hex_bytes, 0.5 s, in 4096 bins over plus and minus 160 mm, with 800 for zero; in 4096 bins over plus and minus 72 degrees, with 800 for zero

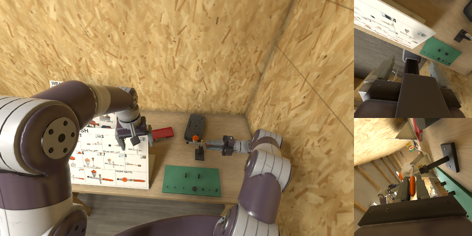R 160 701 486, -100 0 8, -2 95 -30, 20. L -152 521 364, 0 100 0, 99 0 17, 94. Base. Camera 812, 0 72 69, 100 0 0

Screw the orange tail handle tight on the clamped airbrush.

81D829808802809166CA7800800800800800800000800800800
